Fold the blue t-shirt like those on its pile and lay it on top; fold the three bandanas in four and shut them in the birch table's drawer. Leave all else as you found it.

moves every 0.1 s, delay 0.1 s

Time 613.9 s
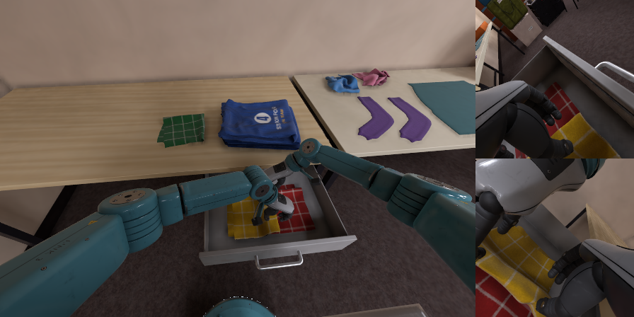C549 R529651339489599499401489490035t515522625i521572625m504572625e591581288 L532651311489599499401489490035t515478624i521428626m504428626e451584281 E494549

R496494500500500497500 L496494499500500497500
R497495500500500497500 L497496500501500497500e490498502
L498498500
hold
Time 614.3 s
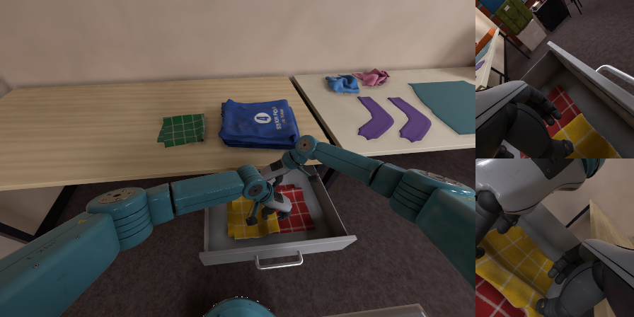C549 R528649339493600499401493490036t515522625i521572625m504573625e591579289 L531649311493600500401493490036t515478624i521428626m504427626e447583282 E494549

hold
hold
R495501499 L496501500
R489502498500500499500 L490502499500500499500
R483504498500500497500 L483504498500500497500
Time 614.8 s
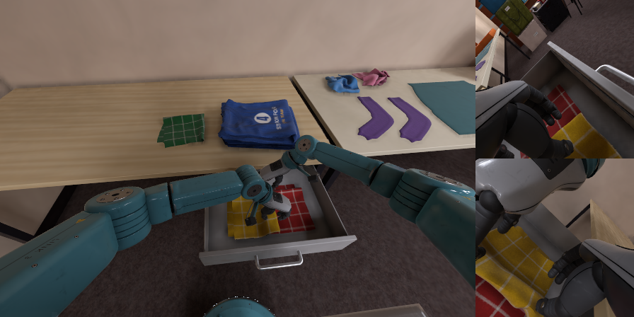C549 R526649339493600499401493490036t515522625i521572625m504573625e590580290 L530649310493600500401493490036t515478624i521428626m504427626e444584282 E494549

R479505498500500497500 L479506497500500497500
R477506497501500497500 L477506497500500497500
R477506497501500497500 L477506498500500497500
R479507497 L479509498500500497500
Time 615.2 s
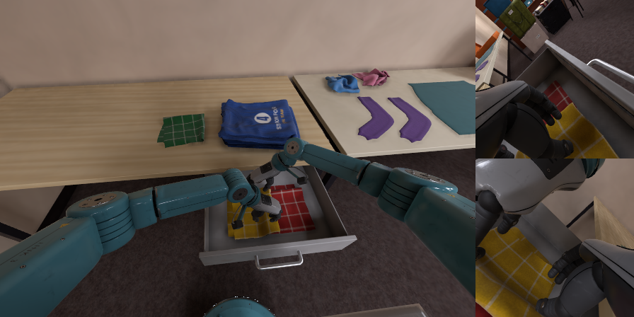C549 R517652338498600500401498490036t515522625i521572625m504573625e584581292 L520651309498600500401498490036t515478624i521428626m504427626e434586279 E494549

R481510498500500498500 L480512497
R483515498 L483515497
R485518498e482505502 L486518498
R489520498e484506500 L489520499
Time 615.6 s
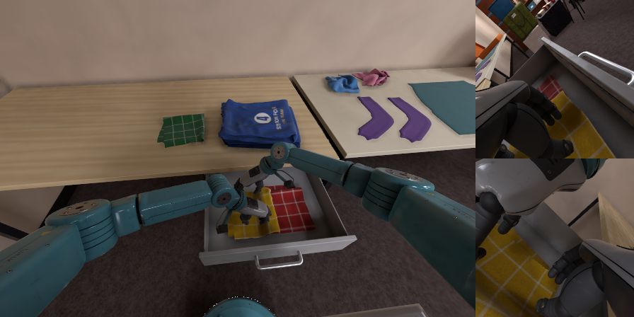C549 R510656337500600500401500490036t515522625i521572625m504573625e576583293 L514657308500600500401500490036t515478624i521428626m504427626e428589276 E494549

R493520499e484507498 L493520499
R497517499 L497517499
R499513499 L499513500
R500507500 L500507500
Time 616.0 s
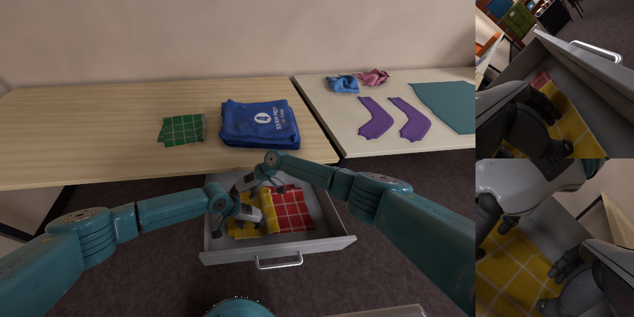C549 R508664336500600500401500490036t515522625i521572625m504573625e571586292 L511664308500600500401500490036t515478624i521428626m504427626e429591274 E494549

hold
L500500500
hold
hold
R500502500 L500502500
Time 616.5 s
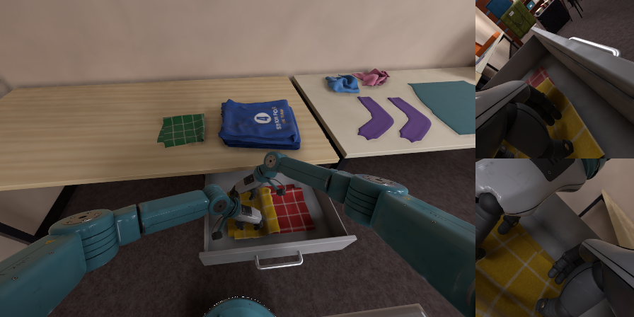C549 R508665336500600500401500490036t515522625i521572625m504573625e570586292 L511665308499600500401500490036t515478624i521428626m504427626e430592274 E494549

R500503500 L500503500
R500504500 L500504500
R500504500 L500504500
hold
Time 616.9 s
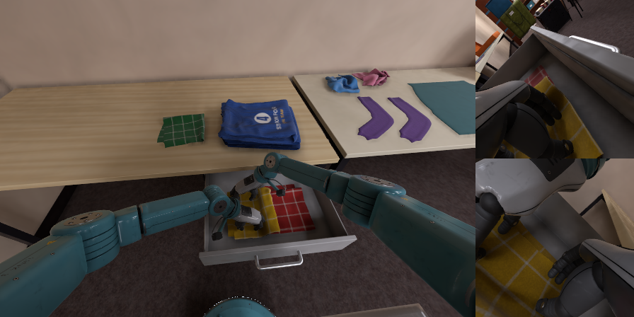C549 R508667336500600500401500490036t515522625i521572625m504573625e569586291 L511667308500600500401500490036t515478624i521428626m504427626e430592274 E494549

R500501500
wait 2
R500502500 L500502500
R499503500 L500503500
R497503500 L498503500
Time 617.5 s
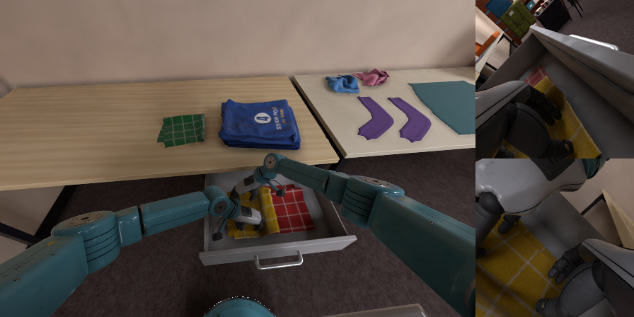C549 R508667336500600500401500490036t515521625i521572625m504572625e568587291 L511667308500600500401500490036t515479624i521428626m504428625e431592274 E494549

R496503500 L495503500
R494503499 L492503499
R493502499 L491503499
R492502499i500501500 L491503499
